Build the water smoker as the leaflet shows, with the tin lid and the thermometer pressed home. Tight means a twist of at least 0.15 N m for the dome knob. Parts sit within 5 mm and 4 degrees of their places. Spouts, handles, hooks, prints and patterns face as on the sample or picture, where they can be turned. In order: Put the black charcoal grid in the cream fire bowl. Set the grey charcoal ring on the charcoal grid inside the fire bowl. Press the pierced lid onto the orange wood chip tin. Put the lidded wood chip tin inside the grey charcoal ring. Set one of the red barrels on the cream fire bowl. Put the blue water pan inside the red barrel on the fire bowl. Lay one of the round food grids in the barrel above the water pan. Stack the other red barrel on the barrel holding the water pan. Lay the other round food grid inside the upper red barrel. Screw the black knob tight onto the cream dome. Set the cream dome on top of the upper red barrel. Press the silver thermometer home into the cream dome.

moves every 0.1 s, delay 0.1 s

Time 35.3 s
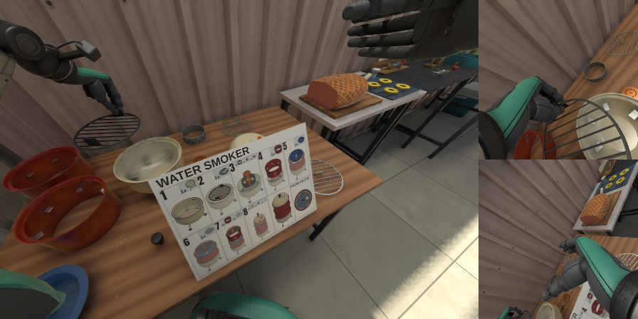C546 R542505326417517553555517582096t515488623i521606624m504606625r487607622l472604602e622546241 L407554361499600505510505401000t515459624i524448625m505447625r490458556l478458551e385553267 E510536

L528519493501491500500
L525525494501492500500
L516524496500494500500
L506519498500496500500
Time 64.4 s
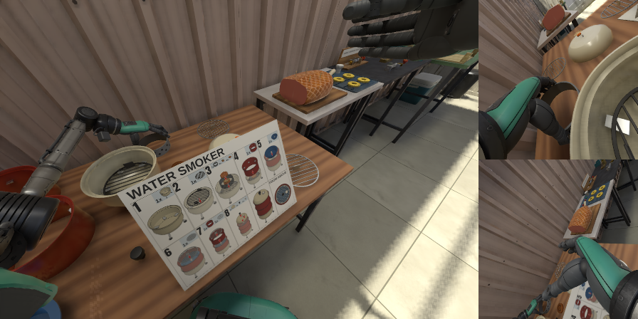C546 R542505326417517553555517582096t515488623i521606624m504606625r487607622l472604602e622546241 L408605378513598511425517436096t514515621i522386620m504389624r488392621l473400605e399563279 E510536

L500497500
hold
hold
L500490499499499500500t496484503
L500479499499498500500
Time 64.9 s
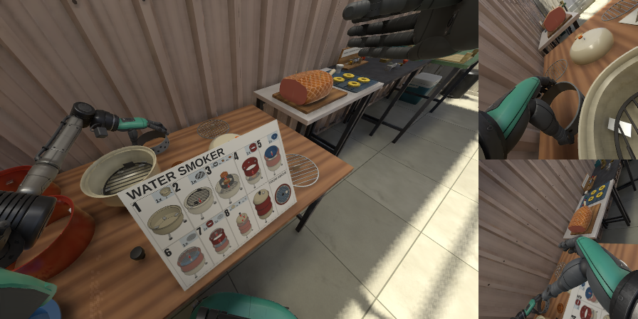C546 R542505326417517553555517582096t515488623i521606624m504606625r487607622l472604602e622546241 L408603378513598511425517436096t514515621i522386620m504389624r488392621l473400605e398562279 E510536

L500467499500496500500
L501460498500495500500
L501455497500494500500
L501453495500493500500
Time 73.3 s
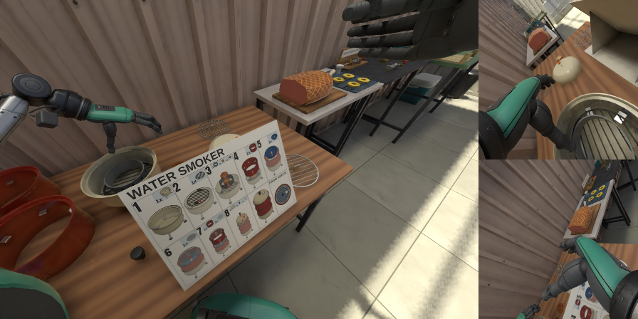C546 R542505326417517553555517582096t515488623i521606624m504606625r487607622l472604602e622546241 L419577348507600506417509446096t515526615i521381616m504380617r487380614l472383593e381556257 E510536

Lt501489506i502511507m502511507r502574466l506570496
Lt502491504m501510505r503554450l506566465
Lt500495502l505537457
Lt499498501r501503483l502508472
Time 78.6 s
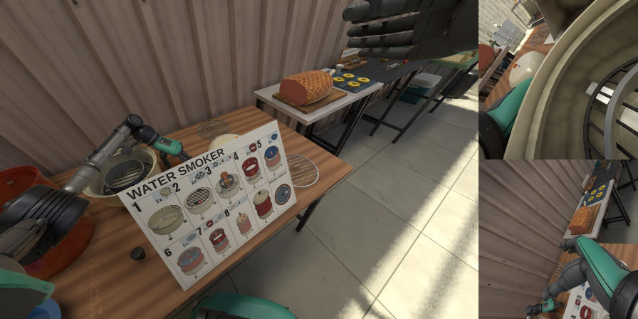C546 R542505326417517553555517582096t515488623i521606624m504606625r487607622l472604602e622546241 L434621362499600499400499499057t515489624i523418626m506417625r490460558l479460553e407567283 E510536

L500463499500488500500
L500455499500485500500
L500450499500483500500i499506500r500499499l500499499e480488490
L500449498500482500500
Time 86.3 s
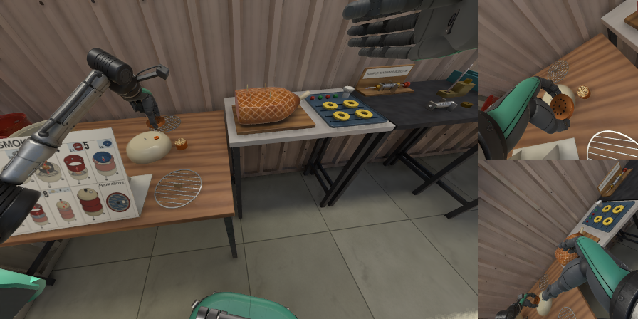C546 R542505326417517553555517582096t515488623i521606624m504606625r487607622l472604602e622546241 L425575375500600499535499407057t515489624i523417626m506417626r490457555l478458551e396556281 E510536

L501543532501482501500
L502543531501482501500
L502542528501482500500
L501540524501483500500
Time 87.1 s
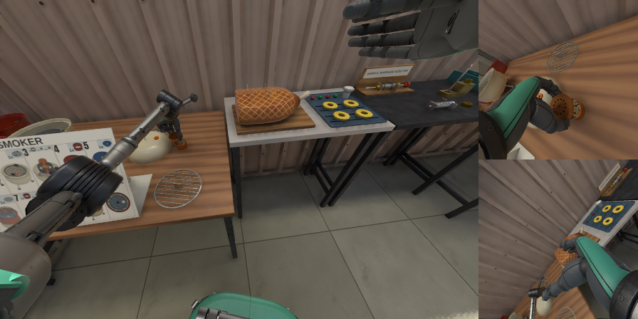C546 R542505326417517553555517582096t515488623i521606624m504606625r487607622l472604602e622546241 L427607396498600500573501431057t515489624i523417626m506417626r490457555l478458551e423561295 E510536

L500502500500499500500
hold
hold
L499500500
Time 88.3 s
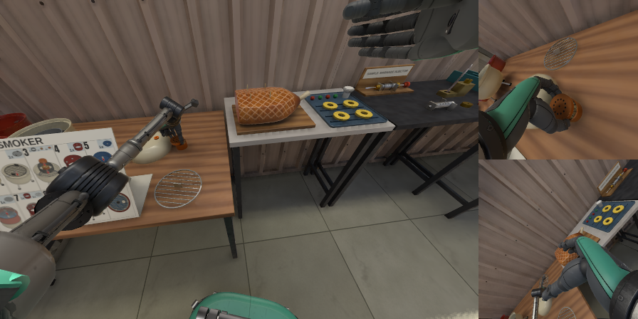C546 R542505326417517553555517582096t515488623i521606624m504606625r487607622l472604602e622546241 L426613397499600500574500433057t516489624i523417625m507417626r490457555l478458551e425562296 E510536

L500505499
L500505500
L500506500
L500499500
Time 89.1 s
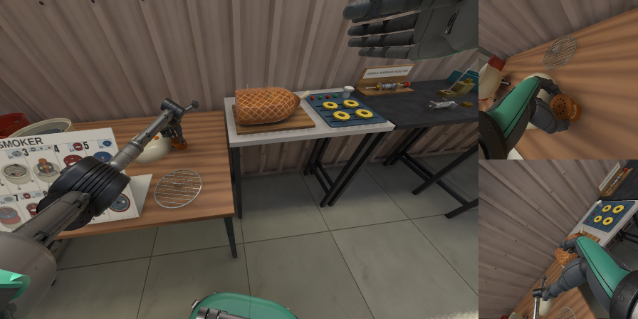C546 R542505326417517553555517582096t515488623i521606624m504606625r487607622l472604602e622546241 L426614397499600500574501433057t516489624i524417625m507417626r490457555l478458551e426562296 E510536

hold
L499497500
L499494500
L500494500
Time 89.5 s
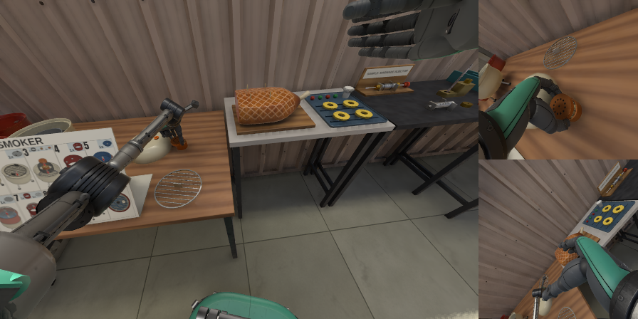C546 R542505326417517553555517582096t515488623i521606624m504606625r487607622l472604602e622546241 L426614397499600500574501433057t516489624i524417625m507417626r490457555l478458551e425562296 E510536

hold
hold
L500499500
Lm499506498
hold
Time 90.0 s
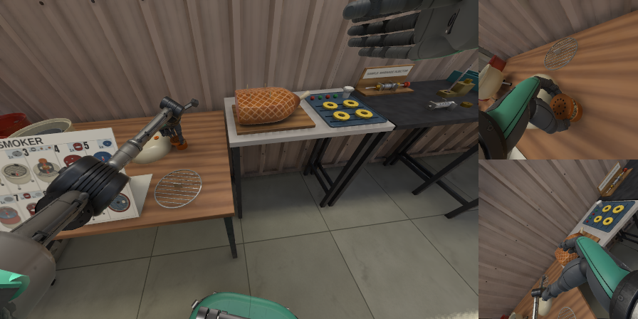C546 R542505326417517553555517582096t515488623i521606624m504606625r487607622l472604602e622546241 L426612397499600500574501433057t516489624i524417625m506417625r490457555l478458551e425562296 E510536

hold
L499501499499500502500
L498502499499500504500
L499503500
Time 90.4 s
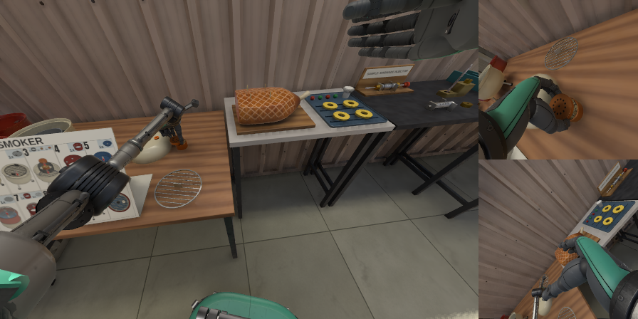C546 R542505326417517553555517582096t515488623i521606624m504606625r487607622l472604602e622546241 L426613397497600499574502433057t516489624i523418625m506417625r490457555l478458551e426561296 E510536

L500504500500500501500
L500504500
L500505499
L500505499
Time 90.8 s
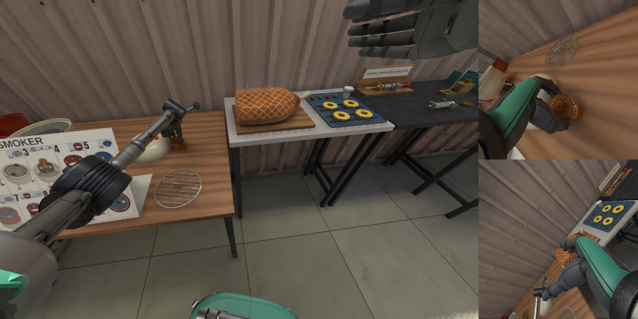C546 R542505326417517553555517582096t515488623i521606624m504606625r487607622l472604602e622546241 L425614397495600499574503433057t516489624i523418625m506417625r490457555l478458551e427562297 E510536

L500499500
hold
hold
hold
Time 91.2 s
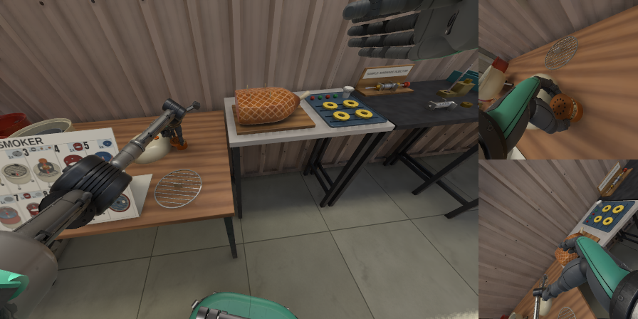C546 R542505326417517553555517582096t515488623i521606624m504606625r487607622l472604602e622546241 L425614397495600499574503433057t516489624i523418625m506417625r490457555l478458551e427562297 E510536

hold
hold
L500497499
L500495499
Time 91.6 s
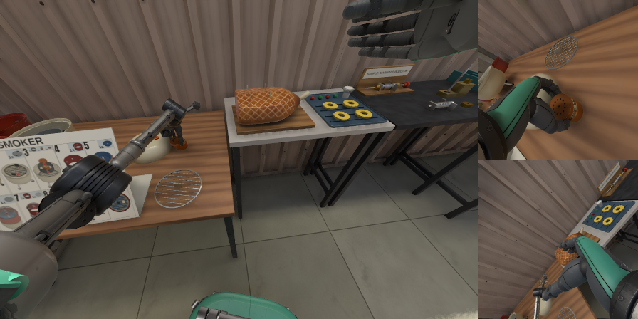C546 R542505326417517553555517582096t515488623i521606624m504606625r487607622l472604602e622546241 L425614397495600499574503433057t516489624i523418625m506417625r490457555l478458551e427562297 E510536

L500495500
hold
L500498500
hold
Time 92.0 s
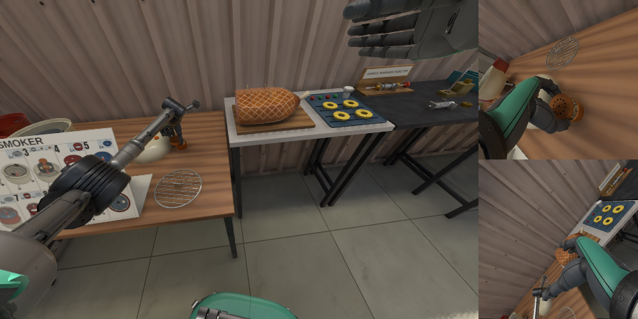C546 R542505326417517553555517582096t515488623i521606624m504606625r487607622l472604602e622546241 L425612397495600499574503433057t516489624i523418625m506417625r490457555l478458551e426561297 E510536

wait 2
L499501500
L498502499501500499500
L498503499502500498500
L498504499
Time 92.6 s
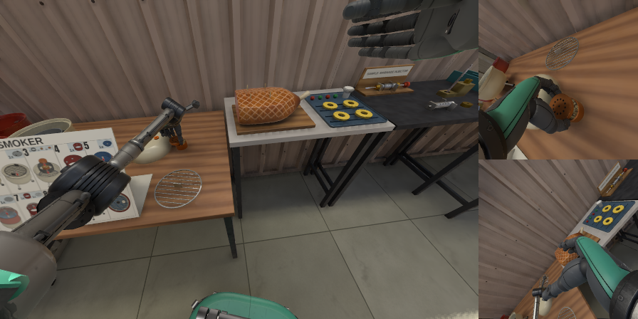C546 R542505326417517553555517582096t515488623i521606624m504606625r487607622l472604602e622546241 L425613397496600499574503433057t516489624i523418625m506417625r490457555l478458551e425562296 E510536

L500505499
L501505500
L501505500
L500499500
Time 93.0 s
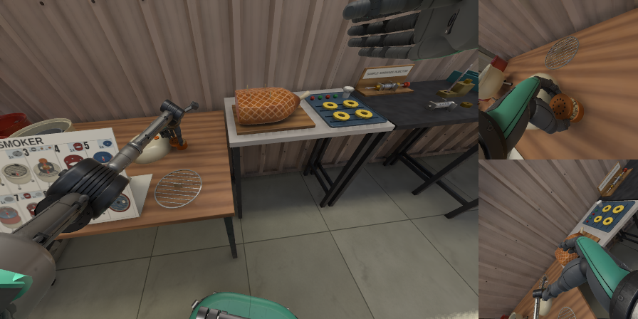C546 R542505326417517553555517582096t515488623i521606624m504606625r487607622l472604602e622546241 L425614397497600501574503433056t515489624i523418625m506417625r490457555l478458551e425563296 E510536

hold
hold
L500500499t500488499m501505500
hold
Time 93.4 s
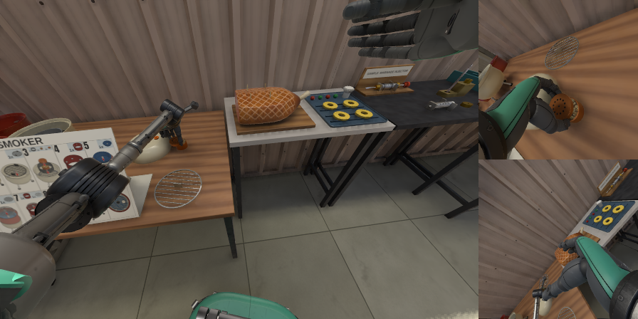C546 R542505326417517553555517582096t515488623i521606624m504606625r487607622l472604602e622546241 L425614397497600500574503433057t516489624i523418625m506417625r490457555l478458551e425562295 E510536

hold
L500497500
L500495500
L500495500
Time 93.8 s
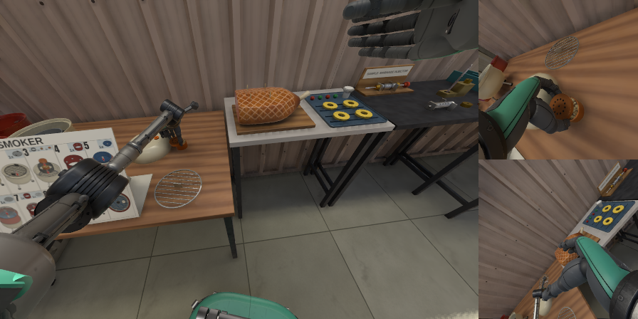C546 R542505326417517553555517582096t515488623i521606624m504606625r487607622l472604602e622546241 L425614396497600500574503433057t515489624i524418625m506417625r490457555l478458551e425563295 E510536

hold
L500498500
L500499500
hold
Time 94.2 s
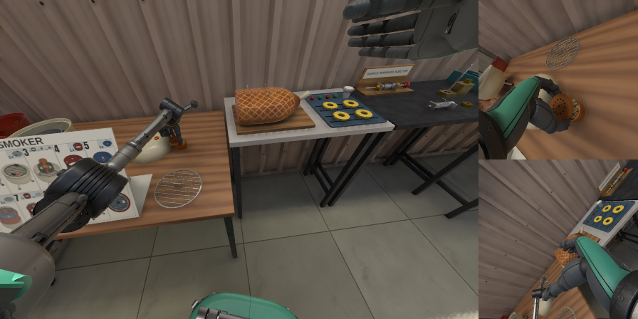C546 R542505326417517553555517582096t515488623i521606624m504606625r487607622l472604602e622546241 L425613397497600500574503433057t515489624i524418625m506417625r490457555l478458551e424562296 E510536

hold
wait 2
L501501500500501501500
L502503500500501502500
L502504500
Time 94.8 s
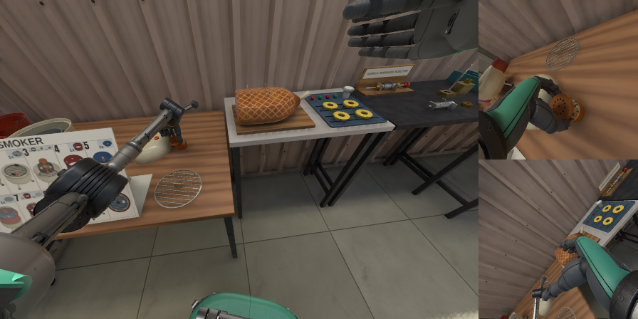C546 R542505326417517553555517582096t515488623i521606624m504606625r487607622l472604602e622546241 L425613397496600500573503432057t515489624i524418625m506417625r490457555l478458551e425562296 E510536

L501504500
L500504500
L500505500
L500499500
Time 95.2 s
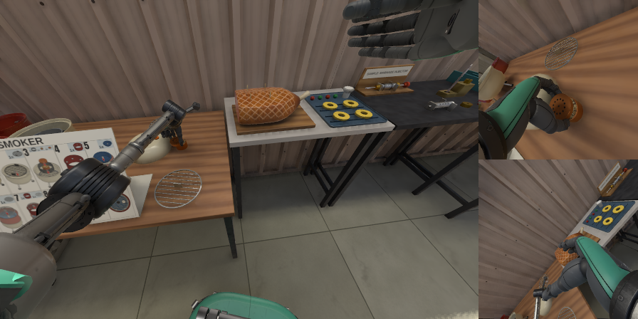C546 R542505326417517553555517582096t515488623i521606624m504606625r487607622l472604602e622546241 L425614397495600501573504432057t515489624i524418625m506417625r490457555l478458551e425563296 E510536

hold
hold
hold
hold
hold
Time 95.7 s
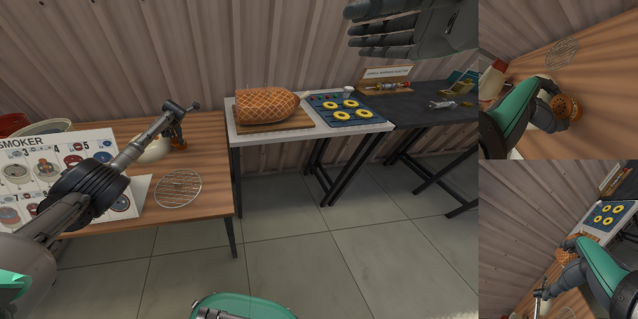C546 R542505326417517553555517582096t515488623i521606624m504606625r487607622l472604602e622546241 L425614397495600500573504432057t515489624i524418625m506417625r490457555l478458551e425563296 E510536

L500498500t502488499i499506500m500506499
L500496500
L500496500
hold
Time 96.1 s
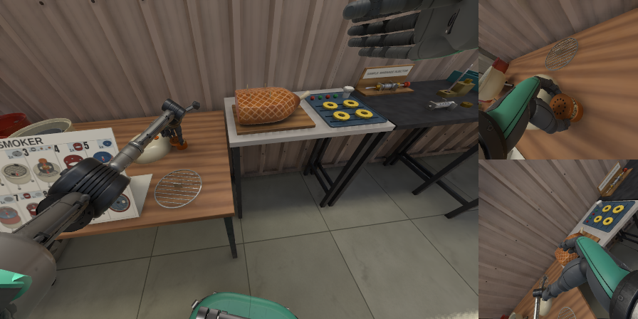C546 R542505326417517553555517582096t515488623i521606624m504606625r487607622l472604602e622546241 L425613397495600500573504432057t516489624i523417625m506417625r490457555l478458551e425563296 E510536

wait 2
L499500500
L498501500500499501500
L498502500
L499503500
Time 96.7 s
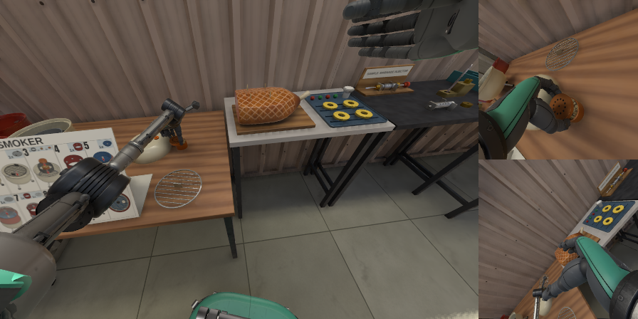C546 R542505326417517553555517582096t515488623i521606624m504606625r487607622l472604602e622546241 L425613397494600500574504433057t516489624i523417625m506417625r490457555l478458551e425562296 E510536

L499504500
L499505499
L500499500
L500499500
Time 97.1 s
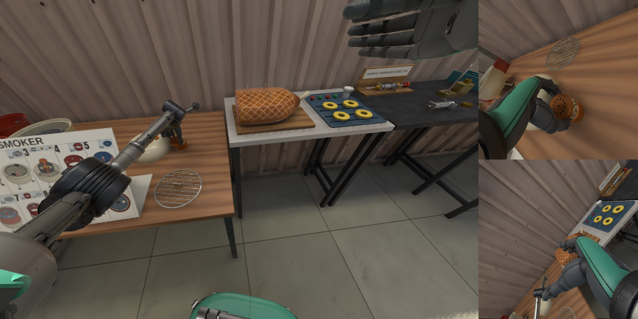C546 R542505326417517553555517582096t515488623i521606624m504606625r487607622l472604602e622546241 L425614397494600501574505433057t516488624i523417625m506417625r490457555l478458551e426563296 E510536

hold
hold
hold
Lt499489500
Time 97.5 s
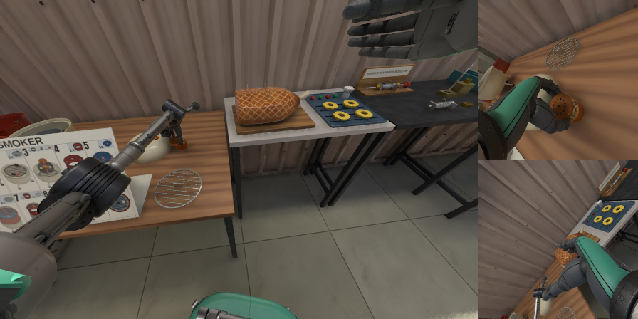C546 R542505326417517553555517582096t515488623i521606624m504606625r487607622l472604602e622546241 L425614397494600500574504433057t516489624i523417625m506417625r490457555l478458551e426562296 E510536

hold
L500497500
L500496500
L499496500
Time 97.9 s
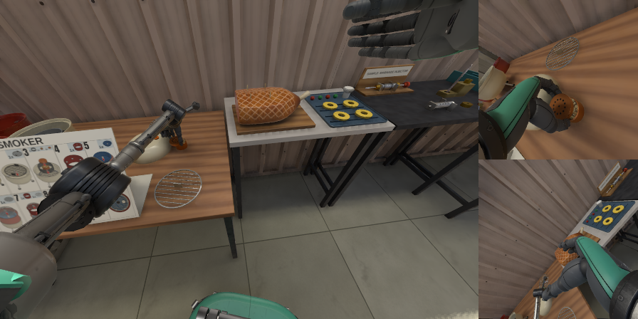C546 R542505326417517553555517582096t515488623i521606624m504606625r487607622l472604602e622546241 L425614397494600500574504433057t515489625i523417625m506417625r490457555l478458551e426562296 E510536

hold
hold
L501499500
L506498501500500499500t501488499
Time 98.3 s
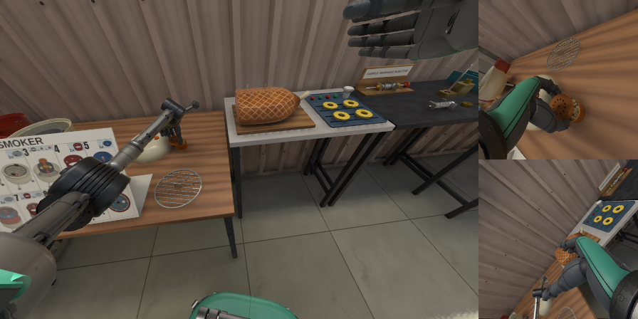C546 R542505326417517553555517582096t515488623i521606624m504606625r487607622l472604602e622546241 L424613397494600500574505433057t515489625i523418625m506417625r490457555l478458551e425562296 E510536

L510498502
L509498502500501499500
L505499501
L502499500
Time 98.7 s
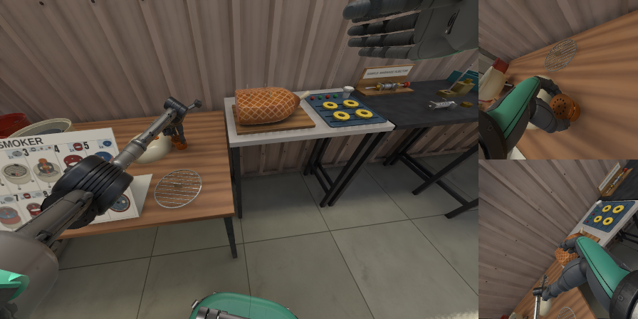C546 R542505326417517553555517582096t515488623i521606624m504606625r487607622l472604602e622546241 L428612398495600500573504432057t515489625i523417625m506417625r490457555l478458551e427562297 E510536

hold
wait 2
L500501500
L501502500
L502504500
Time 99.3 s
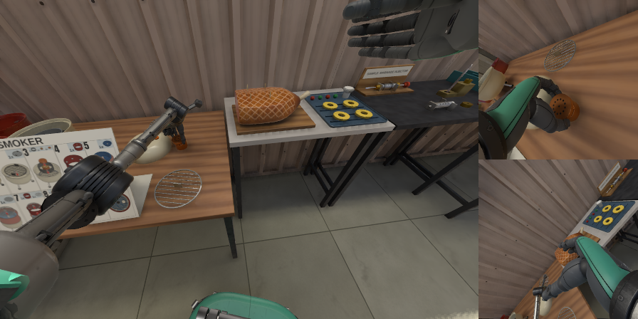C546 R542505326417517553555517582096t515488623i521606624m504606625r487607622l472604602e622546241 L428612398496600500573503432057t515489625i523417625m506417625r490457555l478458551e427562297 E510536

L501505500
L500505500
L500504500
L500504500501500500500
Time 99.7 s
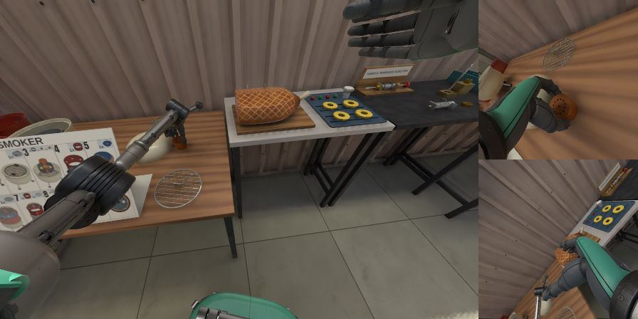C546 R542505326417517553555517582096t515488623i521606624m504606625r487607622l472604602e622546241 L428614398496600500573503432057t515489625i523417625m506417625r490457555l478458551e428562297 E510536

L500505500
hold
L500502499
L500500500
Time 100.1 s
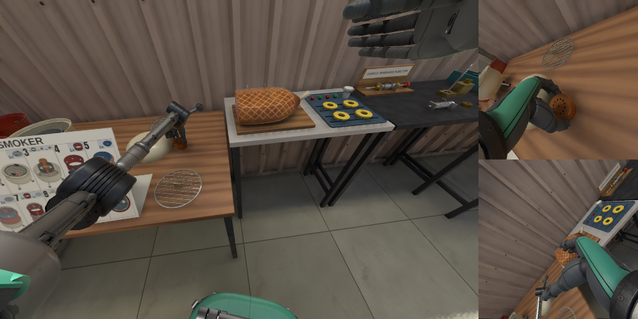C546 R542505326417517553555517582096t515488623i521606624m504606625r487607622l472604602e622546241 L429616398496600501573504432057t515489625i523417625m506417625r490457555l478458551e428563297 E510536

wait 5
Lt501494500i500504500m500503500
L500500499t500499500i500501500m500501500
Lt500501500i500499500m500499500
Lt500501500i500498500m500498500
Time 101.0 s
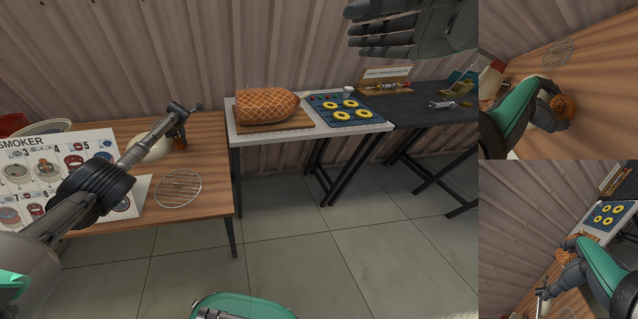C546 R542505326417517553555517582096t515488623i521606624m504606625r487607622l472604602e622546241 L429616398496600501573504432058t515489625i524417625m506416625r490457555l478458551e428563297 E510536

Lt500502500i500498500m500498500
Lt500502500i500497500m500497500
Lt500505500i500495500m500496500r500501502l500501501
Lr500502506l501502505
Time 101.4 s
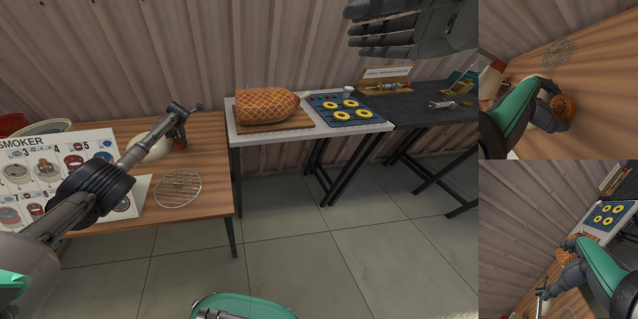C546 R542505326417517553555517582096t515488623i521606624m504606625r487607622l472604602e622546241 L429616398496600501573504432063t515492625i524414625m506413625r490457556l478458551e428563296 E510536

Lr500501505l500501504
Lr500501507l501502504
L500497500l501502503
L500491500r500501504l501501503
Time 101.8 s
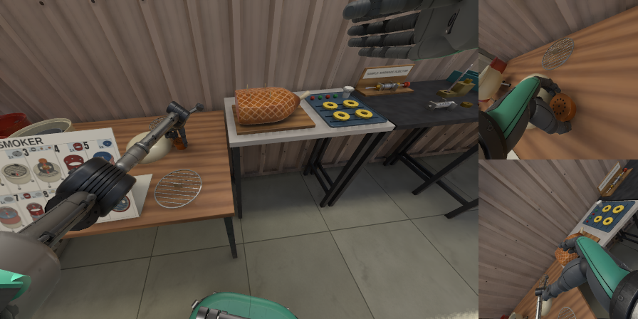C546 R542505326417517553555517582096t515488623i521606624m504606625r487607622l472604602e622546241 L429616398496600501573504432070t515496625i524411625m506411625r490459563l479461556e428563296 E510536

L499487500499500499500r500500502
L498489499499500497500l500500501
L498493498499500497500l500500501
Ll500500501
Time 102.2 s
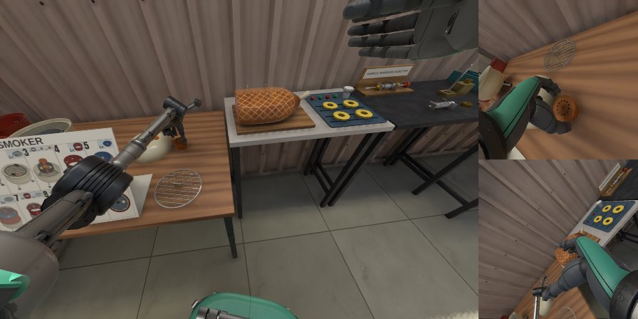C546 R542505326417517553555517582096t515488623i521606624m504606625r487607622l472604602e622546241 L428612397498600500574501432070t515496625i524411625m506411625r490460566l479461558e427562297 E510536

hold
Li500502500m500502500
Lt500494500i500508500m500508500
Lt500490500i500512500m500512500
Lt500490500i500512500m500512500
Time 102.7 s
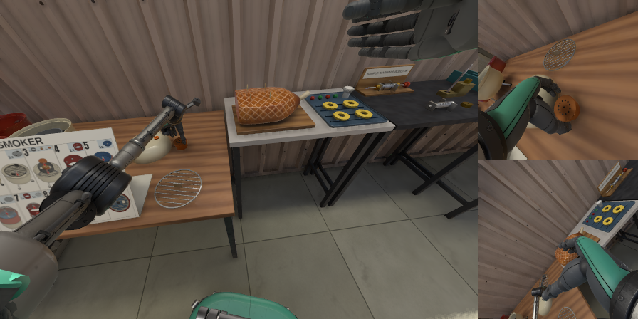C546 R542505326417517553555517582096t515488623i521606624m504606625r487607622l472604602e622546241 L428611397499600500574501432066t515495625i524413625m506413625r490460566l479461559e426562296 E510536

Lt500491500i500512500m500512500
Lt500491500i500505500m500505500
Lt500491500i500505500m500505500
Lt500495499i500504499m500504499
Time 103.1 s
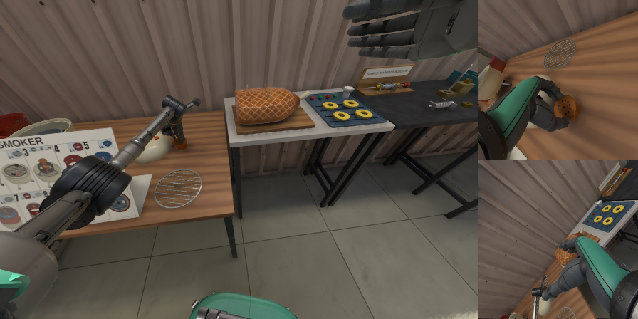C546 R542505326417517553555517582096t515488623i521606624m504606625r487607622l472604602e622546241 L428611397499600500574501432040t515483625i524428626m506428626r490460566l479461559e427562296 E510536

Lt500499500i500502500m500502500
Lt500495499i500502500m500502500
Lt501487497i499505499m500505498r500500498l500499498
Lt500499500i500499500m500499500r500500501l500500501
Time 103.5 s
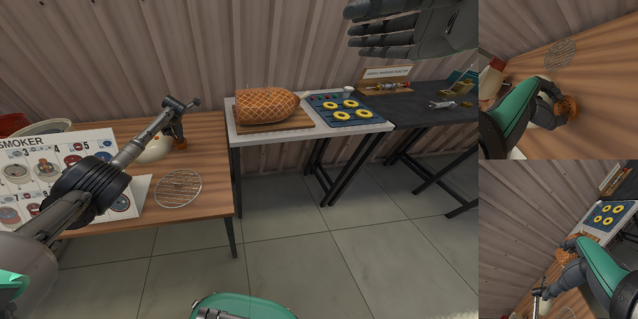C546 R542505326417517553555517582096t515488623i521606624m504606625r487607622l472604602e622546241 L428611397499600500574501432032t515477624i524430625m506431625r490460566l479461559e427562296 E510536

Li500498500r500500501
hold
hold
L500502500
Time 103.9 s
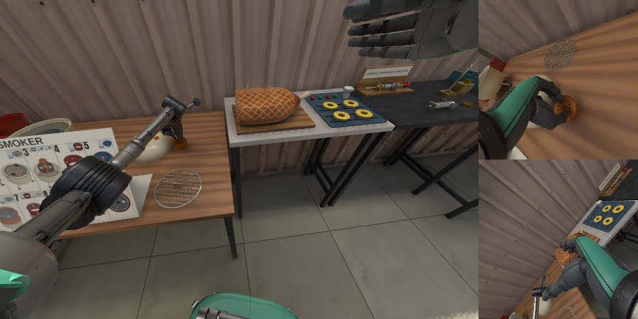C546 R542505326417517553555517582096t515488623i521606624m504606625r487607622l472604602e622546241 L428611397499600500574501432030t515475624i524430625m506430625r490460566l478461560e427562296 E510536

L500505500
L500507500
L500508500
L500510500
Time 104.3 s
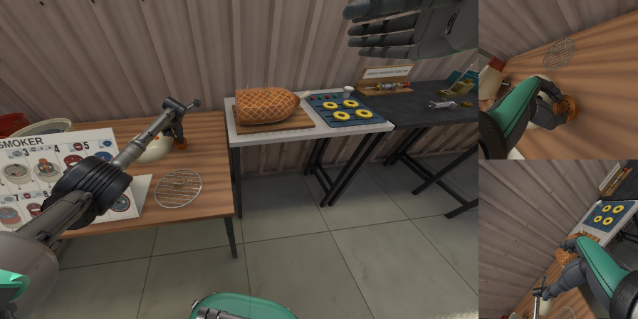C546 R542505326417517553555517582096t515488623i521606624m504606625r487607622l472604602e622546241 L428613398499600500573501432031t515476624i524430625m506430625r490460566l478461560e427562297 E510536

L500512500
L499514500
L499516499m501500501
L499518499i501499501
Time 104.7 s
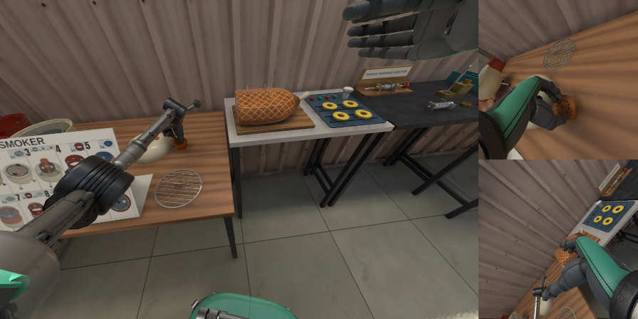C545 R542505326417516553555517582096t515488623i521606624m504606625r487607622l472604602e622546242 L428613399499600501573501432031t515477624i523431625m506430625r490460566l478461560e428562298 E510536

L499519499
hold
hold
hold
L500511499i500498501
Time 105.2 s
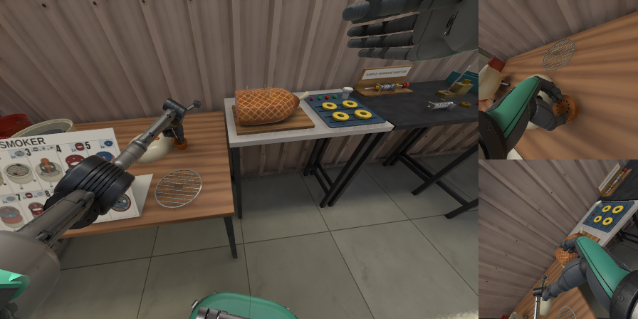C545 R542505326417516553555517582096t515488623i521606624m504606625r487607622l472604602e622546242 L428613399499600501573501432031t515477624i524431625m506430625r490460566l478461560e428562298 E510536

L500504499m500499501
L499498500t501501501
L499493499
L500492499i500499500
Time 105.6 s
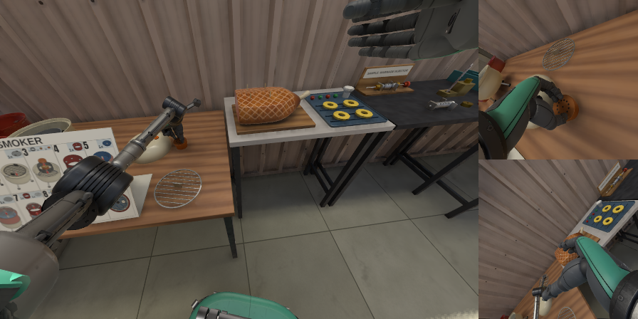C546 R542505326417517553555517582096t515488623i521606624m504606625r487607622l472604602e622546241 L428612397499600500574501432032t515477625i524430626m507430626r490460566l478461560e427562296 E510536

L500494499t500501499i500499499m500499499
Lt500507499i500494499m500493499
Lt499512500i500488500m500488500
L500500500t500516500i500484500m500484500
